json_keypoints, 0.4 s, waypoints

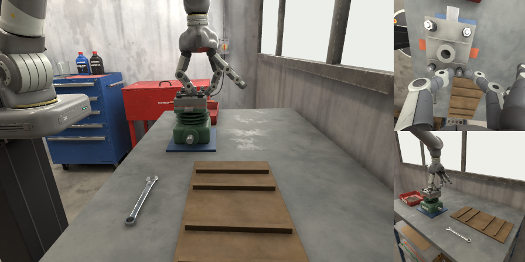R 593 -1 189, 0 0 -100, 100 5 0, 23, tips 0 -24 176, 30 124 157, 0 22 178, -30 124 157. Camera 608 -696 308, -4 94 -35, 100 3 -5
{"arm": {"points": [593.3, -0.7, 308.8, 571.6, -1.5, 188.9, 614.2, 0.5, 188.8], "thumb": [0.0, -24.1, 175.5], "index": [30.3, 124.1, 157.2], "middle": [0.0, 21.9, 178.1], "ring": [-30.3, 124.2, 157.5]}}

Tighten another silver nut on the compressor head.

{"arm": {"points": [592.4, -0.5, 309.8, 574.3, -1.1, 189.8, 610.6, 0.5, 189.8], "thumb": [0.0, -20.1, 175.5], "index": [30.3, 124.2, 157.0], "middle": [0.0, 16.9, 178.1], "ring": [-30.3, 123.7, 158.1]}}
